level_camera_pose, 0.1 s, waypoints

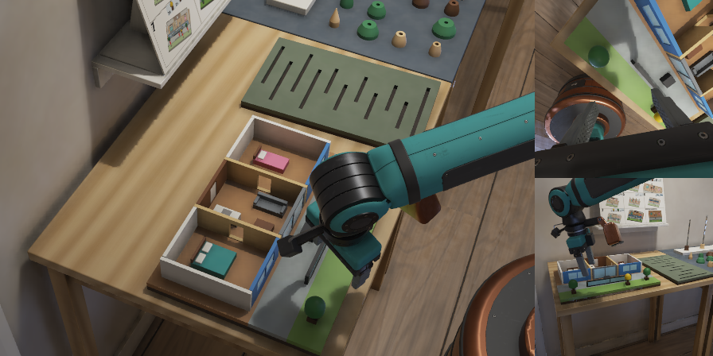R 154 949 670, 7 97 23, -62 -13 78, 79. Camera 1830, 4 75 66, 100 -5 0
R539737418507597523438487578079

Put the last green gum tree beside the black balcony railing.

R554731442504599511447493584080
